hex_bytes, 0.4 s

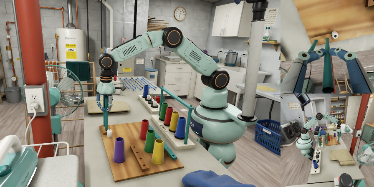R -160 373 910, 0 100 0, -40 0 -92, 9, tips 0 -12 146, 12 7 146, -10 6 146. Base. Camera 525, 2 29 96, 100 -5 0

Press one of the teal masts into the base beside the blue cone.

7F06E7431800800800FFF800800800800800800800800800800800800
